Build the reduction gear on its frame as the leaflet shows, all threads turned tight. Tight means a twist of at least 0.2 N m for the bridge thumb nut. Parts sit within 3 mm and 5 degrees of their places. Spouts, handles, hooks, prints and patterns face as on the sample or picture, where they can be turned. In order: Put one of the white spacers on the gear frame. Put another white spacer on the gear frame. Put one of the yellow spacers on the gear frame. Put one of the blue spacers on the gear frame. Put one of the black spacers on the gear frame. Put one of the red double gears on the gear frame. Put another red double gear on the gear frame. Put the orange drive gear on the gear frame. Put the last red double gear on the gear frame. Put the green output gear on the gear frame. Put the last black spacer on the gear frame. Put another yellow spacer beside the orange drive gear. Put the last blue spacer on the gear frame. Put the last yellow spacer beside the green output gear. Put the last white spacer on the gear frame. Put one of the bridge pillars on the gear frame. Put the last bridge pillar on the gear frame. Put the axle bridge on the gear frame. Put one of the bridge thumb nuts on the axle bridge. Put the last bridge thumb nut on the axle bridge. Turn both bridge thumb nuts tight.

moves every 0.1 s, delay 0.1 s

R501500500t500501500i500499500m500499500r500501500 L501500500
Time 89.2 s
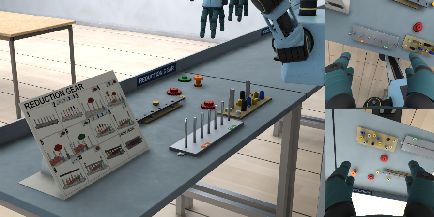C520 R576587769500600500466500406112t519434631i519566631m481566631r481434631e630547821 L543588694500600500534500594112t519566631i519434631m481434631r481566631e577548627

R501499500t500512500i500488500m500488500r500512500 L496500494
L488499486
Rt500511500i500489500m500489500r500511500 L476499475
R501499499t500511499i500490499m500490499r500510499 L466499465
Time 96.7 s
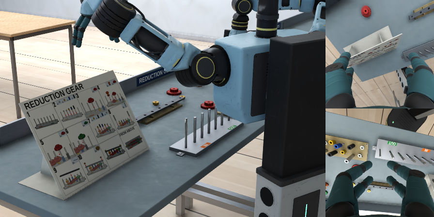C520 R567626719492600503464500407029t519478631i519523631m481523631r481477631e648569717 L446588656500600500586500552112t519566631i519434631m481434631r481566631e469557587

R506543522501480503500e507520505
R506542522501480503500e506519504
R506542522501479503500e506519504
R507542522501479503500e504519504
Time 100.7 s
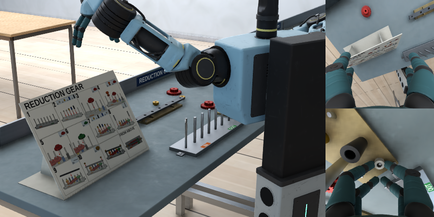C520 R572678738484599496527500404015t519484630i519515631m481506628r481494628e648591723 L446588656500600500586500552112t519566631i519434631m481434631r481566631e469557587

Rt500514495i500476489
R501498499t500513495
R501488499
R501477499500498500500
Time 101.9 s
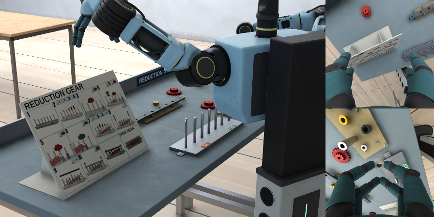C520 R569649734484599493543500410014t519484630i519514631m481506628r481494628e652583720 L446588656500600500586500552112t519566631i519434631m481434631r481566631e469557587

R478480463500490500500
R472490454499489500500
R468496448500488500500e466488507
R467499445500488500500e460486506
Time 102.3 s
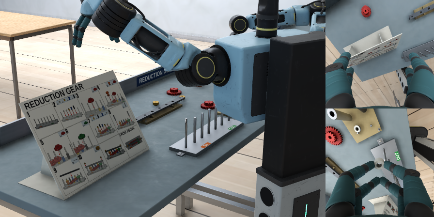C520 R561643720486599491554500416014t519484630i519514631m481506628r481494628e646579721 L446588656500600500586500552112t519566631i519434631m481434631r481566631e469557587

R467500444500488500500e457487505
R466501443499488501500e453490503
R466501443499487501500e450492501
R466501443499487501500e447493497
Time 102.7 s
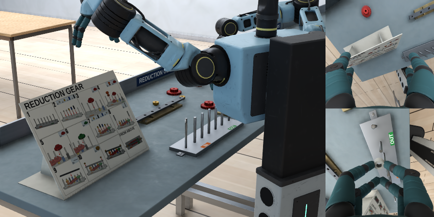C520 R549643701488599490566500425014t519484630i519514631m481506628r481494628e631574723 L446588656500600500586500552112t519566631i519434631m481434631r481566631e469557587

R467502444499487501500e446495494
R468503447499488501500e448498491
R473507455499490501500e455501491
R479511464499492501500
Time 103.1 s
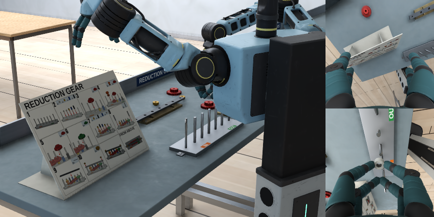C520 R537644681490599488577500436014t519484630i519514631m481506628r481494628e612572721 L446588656500600500586500552112t519566631i519434631m481434631r481566631e469557587

R487518476499493501500
R492521484499494501500
R497516492
hold
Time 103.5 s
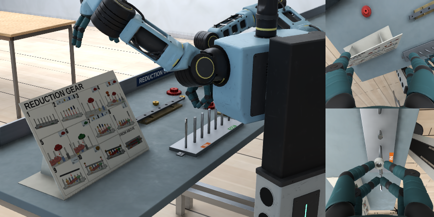C520 R532650673491599486582500443014t519484630i519514631m481506628r481494628e601574719 L446588656500600500586500552112t519566631i519434631m481434631r481566631e469557587

R501502499
hold
hold
hold
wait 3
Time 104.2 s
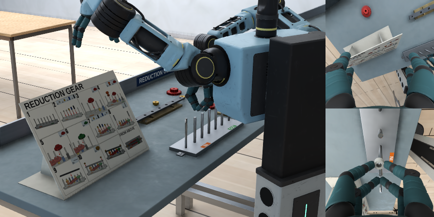C520 R532651672490599486582500443014t519484630i519514631m481506628r481494628e600575719 L446588656500600500586500552112t519566631i519434631m481434631r481566631e469557587

R502500500
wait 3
R502500498
R503502497500500499500
R503505497
R502508499
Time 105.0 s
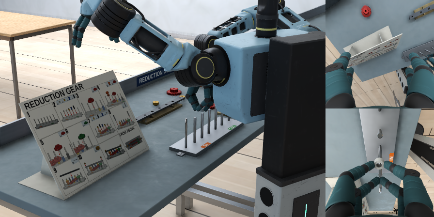C520 R532651672490599486582500443014t519484630i519514631m481506628r481494628e600575719 L446588656500600500586500552112t519566631i519434631m481434631r481566631e469557587

R501510500
R501512500
R502519500e495504499
R501527500e492509499
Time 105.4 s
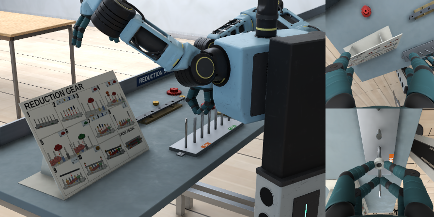C520 R532655672491599486582499443014t519484630i519514631m481506628r481494628e598577719 L446588656500600500586500552112t519566631i519434631m481434631r481566631e469557587

R501534500
R501537500
R501537500
R501534500
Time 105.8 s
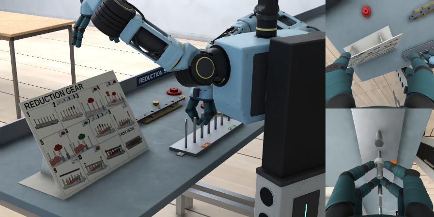C520 R532666672491599486582499443014t519484630i519514631m481506628r481494628e596581719 L446588656500600500586500552112t519566631i519434631m481434631r481566631e469557587

R501526500
R502517500e493506497
R501509500t500511496i500479490m500490495r500510495e496501498
Re498500499
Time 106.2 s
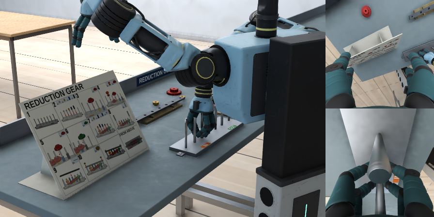C520 R532676672491599486582499443014t519484630i519514631m481506628r481494628e593587719 L446588656500600500586500552112t519566631i519434631m481434631r481566631e469557587

hold
Rt500512496i500477489m500488494r500512494
Rt500513495i500476488m500487493r500513493
Rt500510497i500482492m500490495r500510495
R501500500t500503499i500494498m500497499r500503499
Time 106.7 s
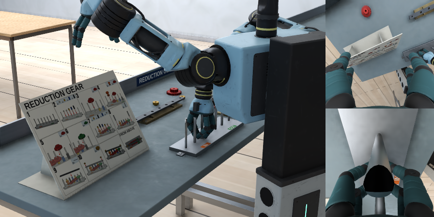C520 R532677672491599486582499443014t519484630i519514631m481506628r481494628e592587718 L446588656500600500586500552112t519566631i519434631m481434631r481566631e469557587

R501499500t500499500i500501500m500501500r500499500
Rt500497500i500503500m500503500r500497500
Rt500495500i500505500m500505500r500495500
Rt500493500i500507500m500511502r500489502
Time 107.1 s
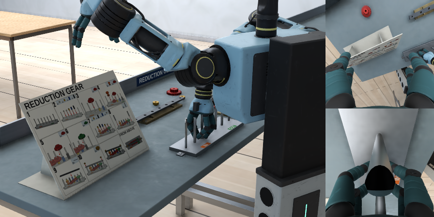C520 R532677672491599486582499443019t519482630i519517631m481508628r481492628e592586718 L446588656500600500586500552112t519566631i519434631m481434631r481566631e469557587

R501498499t500496500m500512502r500488502
R502488499t500499500i500503500m500510502r500490502
R502474499m500507502r500493502
R502457500m500504501r500496501
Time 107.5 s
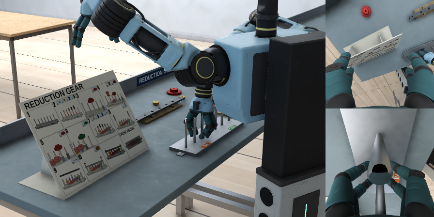C520 R532675672491599486582499443029t519477631i519523631m481519630r481481630e593586718 L446588656500600500586500552112t519566631i519434631m481434631r481566631e469557587

R501446499
R502442500e515473499
R503446502
R507457511500501500500t500500501
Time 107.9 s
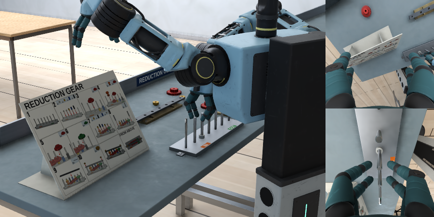C520 R532656672491599486582500443029t519477630i519523631m481522631r481478631e598578719 L446588656500600500586500552112t519566631i519434631m481434631r481566631e469557587

R511470521
R514482529500502500500
R516490533
R519494539500502500500e532501508
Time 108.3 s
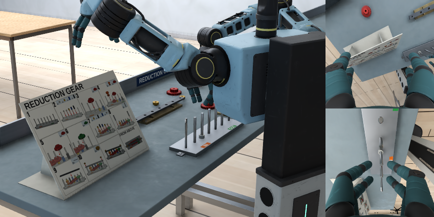C520 R536646679490599486581500442029t519477631i519523631m481522631r481478631e606574721 L446588656500600500586500552112t519566631i519434631m481434631r481566631e469557587

R522495546500502500500e537501507
R525496553500503500500
R527496557500503500500
R528496559501503500500
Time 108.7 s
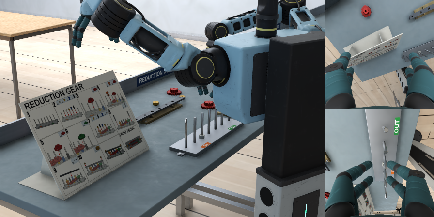C520 R543644696490598486580500439029t519477631i519523631m481522631r481478631e620575723 L446588656500600500586500552112t519566631i519434631m481434631r481566631e469557587

R529496560501503500500
R528496560501504499500e532507499
R528496559e526505498
R526496557501503500500e521506498
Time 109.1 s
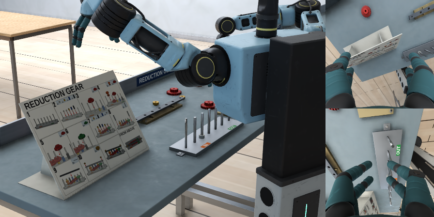C520 R553643718489598486577500436029t519477631i519523631m481522631r481478631e634579724 L446588656500600500586500552112t519566631i519434631m481434631r481566631e469557587

R525498552501503500500e517506498
R521505545501503500500e511507499
R518513537
R514524529501502500500
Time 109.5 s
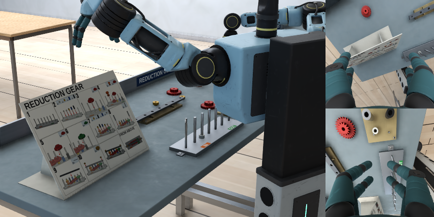C520 R561644736488598487575500434029t519477631i519523631m481522631r481478631e641581724 L446588656500600500586500552112t519566631i519434631m481434631r481566631e469557587

R511533523501503500500
R508538517
R505539511501502500500e496512503
R503538505501502500500
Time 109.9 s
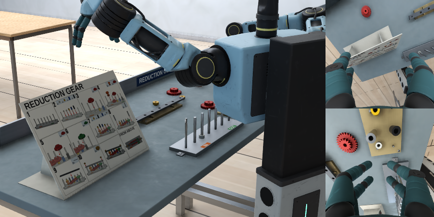C520 R564655744488598487573500432029t519477631i519523631m481522631r481478631e642586724 L446588656500600500586500552112t519566631i519434631m481434631r481566631e469557587

R502534502
R502522500
R501510500
hold
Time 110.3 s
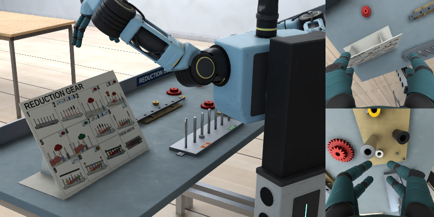C520 R565666745488599488572500431029t519477631i519523631m481522631r481478631e640590725 L446588656500600500586500552112t519566631i519434631m481434631r481566631e469557587

hold
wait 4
R500499498
hold
hold
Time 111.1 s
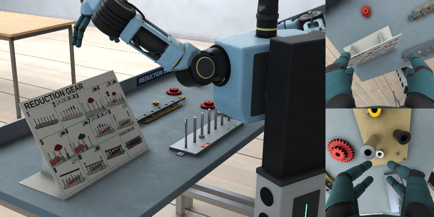C520 R565666745488599488572500430029t519477631i519523631m481522631r481478631e640590725 L446588656500600500586500552112t519566631i519434631m481434631r481566631e469557587

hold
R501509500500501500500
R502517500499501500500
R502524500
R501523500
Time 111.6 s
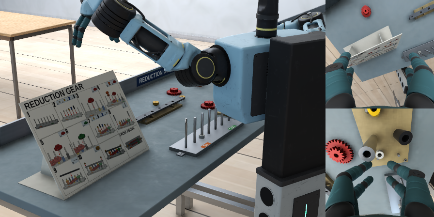C520 R565669745488599488571500430029t519477631i519523631m481522631r481478631e639591726 L446588656500600500586500552112t519566631i519434631m481434631r481566631e469557587

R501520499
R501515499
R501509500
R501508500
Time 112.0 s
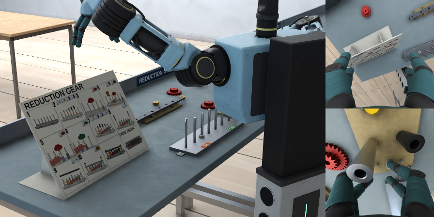C520 R565675745488598487571500430028t519477631i519522630m481522631r481478631e638594726 L446588656500600500586500552112t519566631i519434631m481434631r481566631e469557587

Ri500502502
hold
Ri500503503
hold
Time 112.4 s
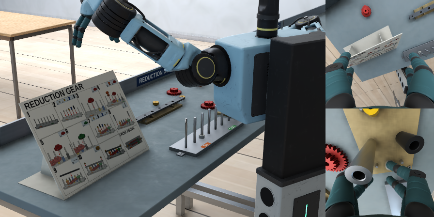C520 R565676746489599487571499430027t519477631i519521629m481522631r481478631e637594726 L446588656500600500586500552112t519566631i519434631m481434631r481566631e469557587

R500505499i500504504
R500501499e503497499
R501496499500501502500i500505504e504496499
R502492497500506502500e508494498
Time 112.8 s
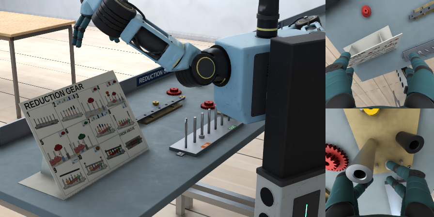C520 R565675745489599487571499430027t519477631i519521630m481522631r481478631e637594726 L446588656500600500586500552112t519566631i519434631m481434631r481566631e469557587

R503489494500512502500e512494497
R504489491500517502500i500501500e512494497
R505493489500520501500i500498498
R504497490500520501500
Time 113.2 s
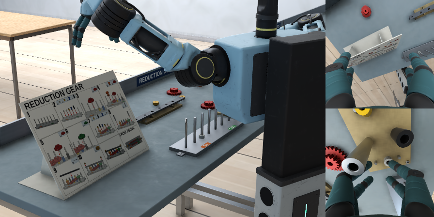C520 R565673744486598489562500422032t519477631i519525633m481522631r481478631e641592725 L446588656500600500586500552112t519566631i519434631m481434631r481566631e469557587

R503499492500517501500
R502499495500511501500i500499499
R502500497
hold
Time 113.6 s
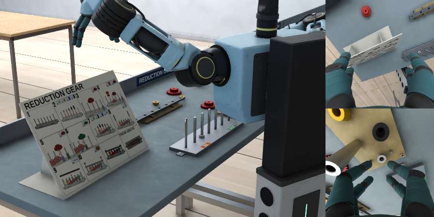C520 R566672741483598493544501410029t519477631i519523631m481522631r481478631e644591724 L446588656500600500586500552112t519566631i519434631m481434631r481566631e469557587

hold
hold
R500506498500500499500
R500513496500501498500
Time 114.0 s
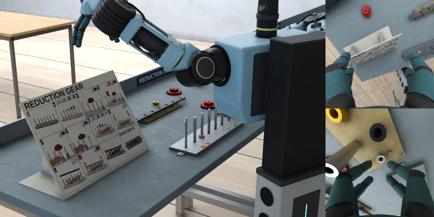C520 R566672741483598493543501410029t519477631i519522631m481522631r481478631e645591724 L446588656500600500586500552112t519566631i519434631m481434631r481566631e469557587

R500515496
R501513497500500499500
R501507499
hold
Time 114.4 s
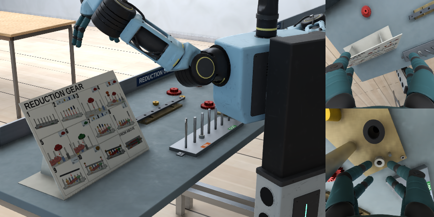C520 R566677740485599492543500410029t519477631i519522631m481522631r481478631e643593725 L446588656500600500586500552112t519566631i519434631m481434631r481566631e469557587

hold
hold
R501502500t500506499i500490500m500490500r500510500
R500503500
Rt500506500i500495500m500495500r500505500
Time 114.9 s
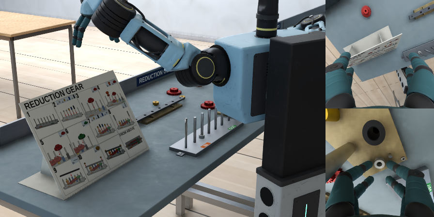C520 R566678740485599492543500410022t519480631i519519631m481518631r481482631e643593725 L446588656500600500586500552112t519566631i519434631m481434631r481566631e469557587

Rt500504500i500496500m500496500r500504500
R501501499t500503499i500495498m500496498r500504498
Rt500508497i500486495m500487495r500513495
Rt500513494i500478489m500481490r500519490
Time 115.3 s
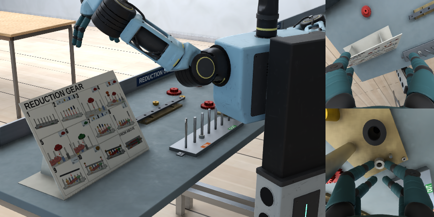C520 R566678740485599493543500410016t519483631i519516631m481512630r481488630e642593725 L446588656500600500586500552112t519566631i519434631m481434631r481566631e469557587

Ri500478489m500483491r500517491
Rt500514494i500477489m500486493r500514493
R501498500
R501488500i500478490
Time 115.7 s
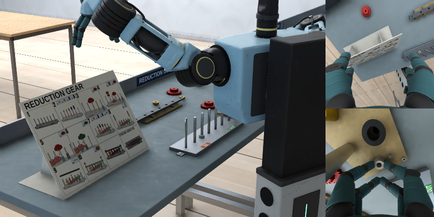C520 R566678740485599493543500410014t519484630i519514630m481505627r481495627e642593725 L446588656500600500586500552112t519566631i519434631m481434631r481566631e469557587

R501476500e504488498
R500464499t500511496i500481492m500490495r500510495
R500459498t500507498i500487495m500496498r500504498
R500458498499499500500t500506498i500488496m500497499r500503499
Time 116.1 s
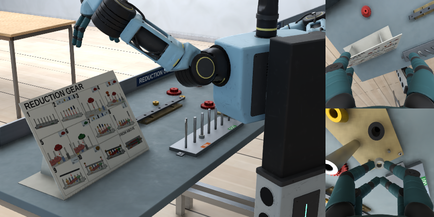C520 R566669741484599493543500410014t519484630i519514631m481506628r481494628e644590724 L446588656500600500586500552112t519566631i519434631m481434631r481566631e469557587

R500459497t500508498i500486495m500495498r500505498
R498460494500498500500t500510497i500483494m500492497r500508497
R495460490500498500500t500511496i500481492m500490495r500510495e498485498
R493463486500498500500t500513495i500479491m500488494r500512494e496484498
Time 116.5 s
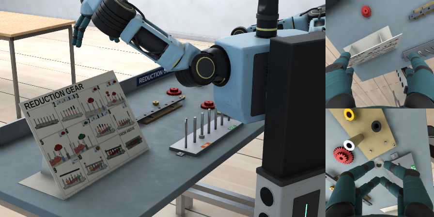C520 R566655739484598492544500410014t519484631i519514631m481506628r481494628e647586723 L446588656500600500586500552112t519566631i519434631m481434631r481566631e469557587

R490468481500498500500t500514494i500477489m500486493r500514493
R488477475500498500500
R485484470499498500500
R482492464499498500500t500509497i500484493m500493497r500507497
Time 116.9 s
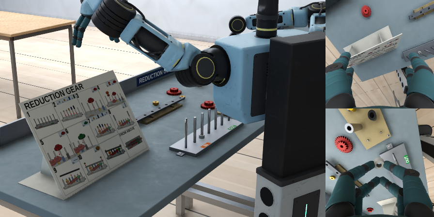C520 R562644732485599492546500411013t519484630i519514631m481505628r481495628e646581722 L446588656500600500586500552112t519566631i519434631m481434631r481566631e469557587

R478496459499497500500t500506498i500490496m500498499r500502499
R475499453500497500500e473489503
R473500448500497500500i500488495m500496498r500504498
R471500445500497500500t500508497i500486494m500494497r500506497
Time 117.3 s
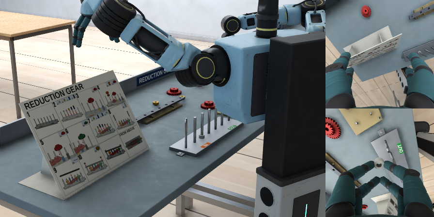C520 R554643718486599492549500413015t519484631i519514631m481507629r481493629e639578723 L446588656500600500586500552112t519566631i519434631m481434631r481566631e469557587

R471500444499497500500t500510497i500483493m500492496r500508496
R470501444499497501500t500511496i500481492m500490495r500510495e456490498
R470501444499497501500t500513495i500479490m500488494r500512494e454489495
R470500444500497501500t500514494i500477489m500486492r500514492e451490492
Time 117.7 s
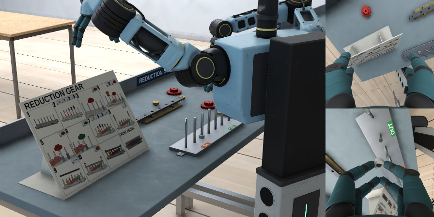C520 R543643698486599491552500415014t519484631i519514631m481506628r481494628e625574723 L446588656500600500586500552112t519566631i519434631m481434631r481566631e469557587

R471500444500497501500e450493489
R471500444499497501500e450494485
R471502445499497501500r500513493
R474507450499497501500
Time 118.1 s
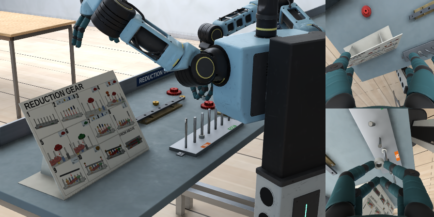C520 R532643678487599491555500417013t519484630i519514631m481505628r481495628e607570720 L446588656500600500586500552112t519566631i519434631m481434631r481566631e469557587

R478512458
R485518471500498501500
R491520482
R497515492
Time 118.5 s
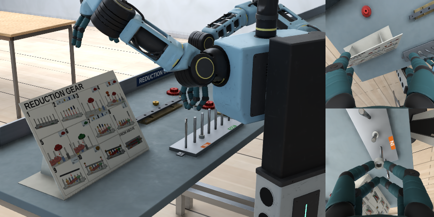C520 R525648664487599490558500418013t519484630i519514631m481505628r481495628e592571713 L446588656500600500586500552112t519566631i519434631m481434631r481566631e469557587

R500507497e496501498
Rt500509497i500484493m500493497r500507497
Rt500505499i500489496m500498500r500502500
Rm500498499r500502499
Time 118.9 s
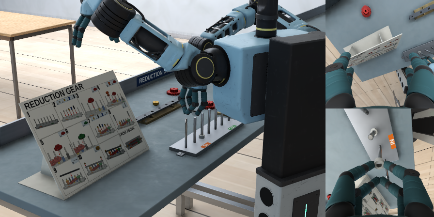C520 R524651663486599490558500419014t519484630i519514631m481506628r481494628e589572712 L446588656500600500586500552112t519566631i519434631m481434631r481566631e469557587

R501500500
R501502499499500500500t500507498i500490496
R502504498
R502507498499500500500
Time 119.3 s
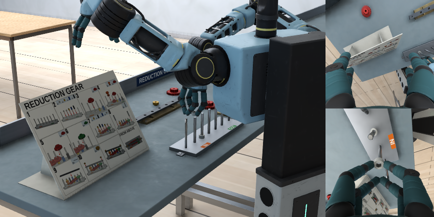C520 R524652663487599490558499419015t519483631i519514631m481507628r481493628e589573712 L446588656500600500586500552112t519566631i519434631m481434631r481566631e469557587

R502510499
R502516499
R501522500
R501531500e491513499
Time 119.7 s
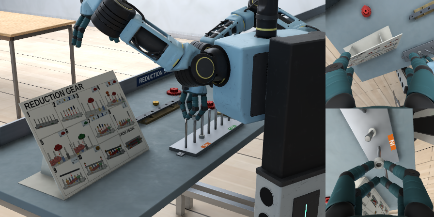C520 R524656662487598489558499419015t519483631i519514631m481507628r481493628e588575712 L446588656500600500586500552112t519566631i519434631m481434631r481566631e469557587

R501538500e489516498
R501541500e488518497
R501540500t500508498i500486495m500495498r500505498e489519497
R501532499t500509497i500484494m500493497r500507497
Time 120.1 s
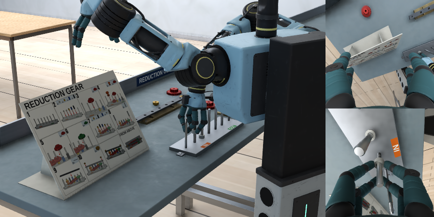C520 R524670662487598489558498419015t519484631i519515631m481507628r481493628e585580712 L446588656500600500586500552112t519566631i519434631m481434631r481566631e469557587

R501522500t500507498i500486495m500495498r500505498
R501511499t500505498i500488495m500497499r500503499
hold
Rt499506498i500487495m500496498r500504498
